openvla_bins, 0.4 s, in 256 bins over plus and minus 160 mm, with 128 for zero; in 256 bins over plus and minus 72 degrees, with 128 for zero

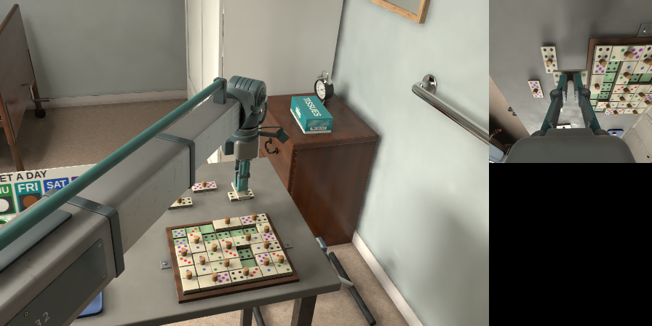R -8 47 1043, -5 84 54, 28 53 -80, 11. Base. Camera 1485, 4 -84 -54

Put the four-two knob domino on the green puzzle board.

132 149 96 124 192 169 18 128 128 128
